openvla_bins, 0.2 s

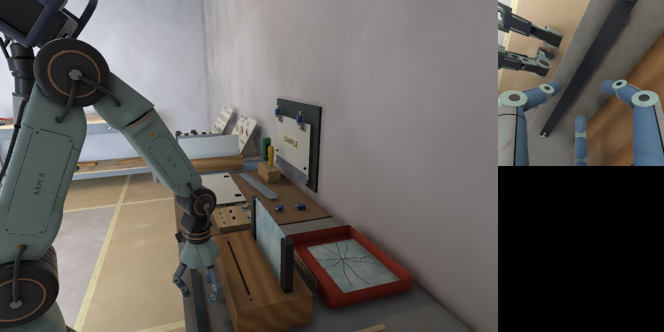R -119 317 759, 1 95 31, 96 -10 25, 65, tips 0 -40 146, 35 20 147, -35 20 146. Base. Camera 1374, -2 -95 -30

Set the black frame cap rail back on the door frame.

130 137 132 128 128 128 117 128 128 128 128 128 128 128 128 128 128 128 128
